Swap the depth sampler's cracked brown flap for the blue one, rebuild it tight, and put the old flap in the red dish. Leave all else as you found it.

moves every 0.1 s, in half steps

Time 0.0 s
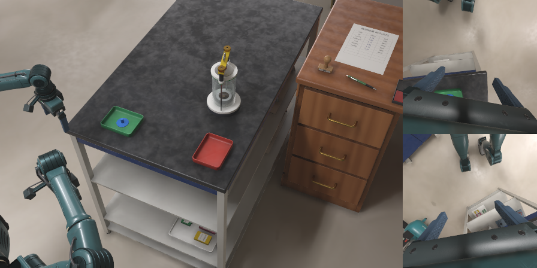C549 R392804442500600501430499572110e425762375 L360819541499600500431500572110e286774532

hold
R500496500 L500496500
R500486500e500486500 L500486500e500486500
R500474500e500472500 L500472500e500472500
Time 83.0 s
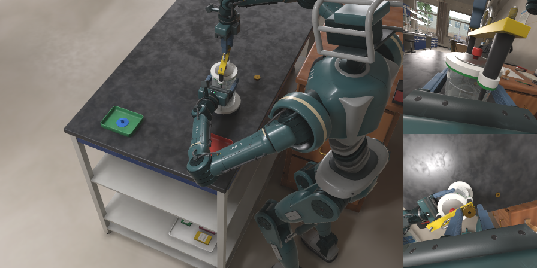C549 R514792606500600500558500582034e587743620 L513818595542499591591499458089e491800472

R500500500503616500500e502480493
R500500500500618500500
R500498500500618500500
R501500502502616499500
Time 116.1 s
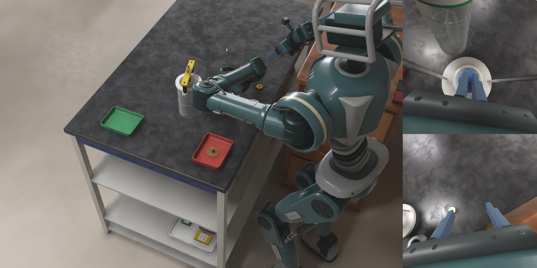C549 R564827640457581541570501572071e657766643 L509840593445581521535500594010e493774525

L498518501
L501518502
L500518500
L500514500
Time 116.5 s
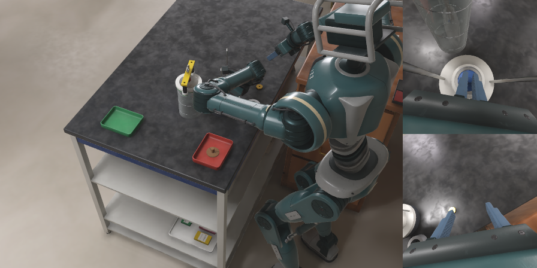C549 R564827640457581541570501572071e657766643 L509844593445581521535500594010e494776526

L500508500
hold
hold
L500506500500500500517
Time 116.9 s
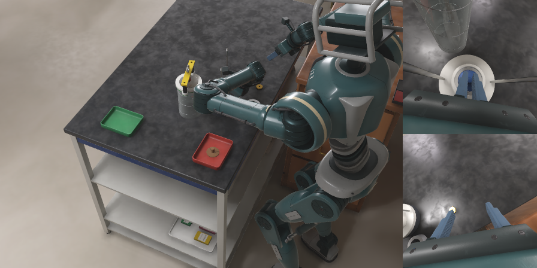C549 R564827640457581541570501572071e657766643 L509844593445581521535500594011e494777526

hold
hold
hold
R499500496 L502496499
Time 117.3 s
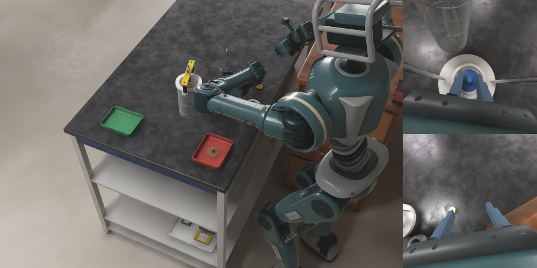C549 R564827640457581541570501572071e657766643 L509845593445581521535500594027e494777526

R494502487 L504492499
R489506470500498500500 L510484497
R483510453502496499500 L518476493500502500500
R477512436502496499500e441508509 L524470486500512500500
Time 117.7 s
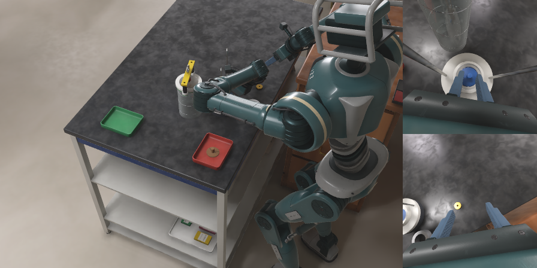C549 R561829632457581540568500573071e651767644 L512841592445581522537500593027e494776526

R474512426500496500500e428510506 L532464479499526498500
R472514420500494500500e424514504 L540460470498540497500
R472516420500494500500e418516499 L550456463498554497500
R472514420500496500500e414518495 L543458458497562500500
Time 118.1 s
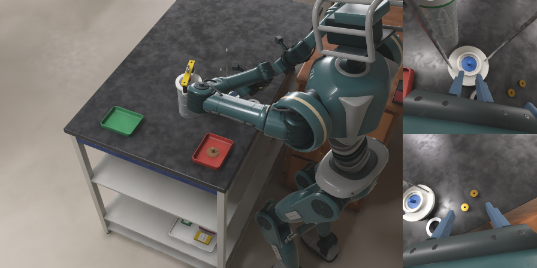C549 R555832614456581539565500576071e634770645 L522831585457582538566500575027e489769519

R471516418500494500500e410522487 L525466457498562501500
R469516420500494500500e411524482 L497474458500558500500
R470514421498496501500e415528473 L470484460503552500500
R472514423498496501500e418526468 L448490460507548502500
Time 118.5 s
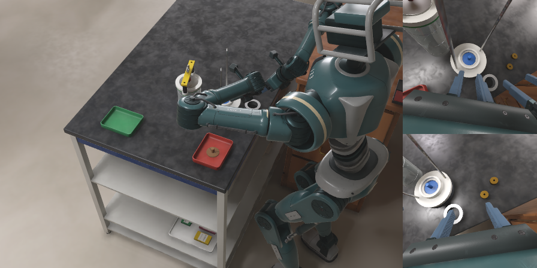C549 R549835596454581536563501578071e615775641 L519826575476581554591500540027e483762497

R474514426500494500500 L428498461510544502500
R480512439500494500500 L418502461510540502540e512494355
R485508458 L417502464510540502540e521486373
R493504475500498500500 L427500469510538502540e525486406
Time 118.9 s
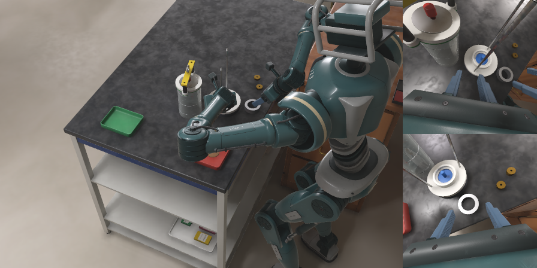C549 R545838585453581535560500580071e601780634 L502826567494576565599499510041e484760466

R496502488 L440500473508530501540e521486440
L450500479508524501540e516490459
L454500481508524501540e513504469
L455502482510524500540e512522470
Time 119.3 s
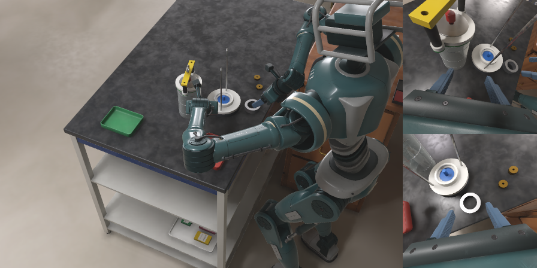C549 R545838584453581535560500580071e600781633 L490826562506571570600499491077e488759454

L456502487514522499538
L457500488517522499500
L460500491522522495500
Re502500499 L461500496529520492500e504548492
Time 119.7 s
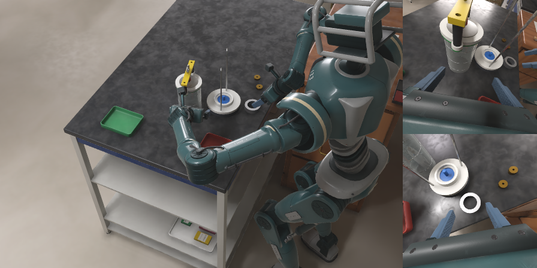C549 R545838584453581535560500580071e600781633 L481827560520560577597499476110e490766450

L460498501537518491500e503552500
L461498508546518487500
L464498516553516483500
L467496519555512482500
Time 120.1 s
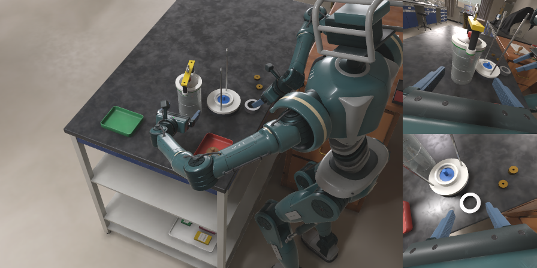C549 R545838584453581535560500580071e600781633 L472826562536527589593499463110e490778454

L468494518553510480500
L476494512539508484500
L487498506521504491500
L494498502510502497500
